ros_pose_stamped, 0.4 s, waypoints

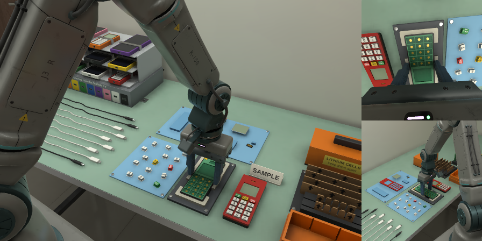R 458 -147 30, 0 1 -100, -12 99 1, 58. Base. Camera -50 -434 588, 67 47 -57, 58 -82 0
pose: {position: {x: 0.4580, y: -0.1470, z: 0.0304}, orientation: {x: 0.062, y: -0.998, z: -0.004, w: 0.001}}
gripper: {position: 0.0579}
base: {forward: 0.0000, left: 0.0000, turn_left: 0.000}

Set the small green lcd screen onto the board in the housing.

pose: {position: {x: 0.4573, y: -0.1474, z: 0.0338}, orientation: {x: 0.062, y: -0.998, z: -0.005, w: 0.001}}
base: {forward: -0.0001, left: 0.0000, turn_left: 0.000}
